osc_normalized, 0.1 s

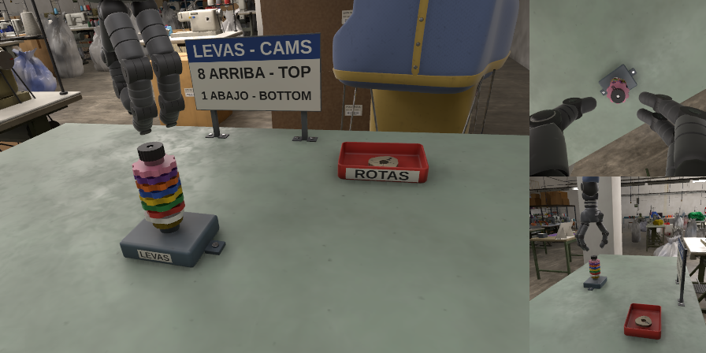R 884 -79 202, 0 0 -100, 35 94 0, 67, tips 0 -46 172, 15 43 174, -15 44 174. Camera 1140 293 315, -70 -54 -46, -58 81 -8

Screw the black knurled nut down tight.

[0.008, 0.001, 0.068, 0.000, 0.000, 0.000, 0.03, 0.000, 0.000, 0.000, 0.000, 0.024, 0.010, 0.000, 0.016, 0.010]
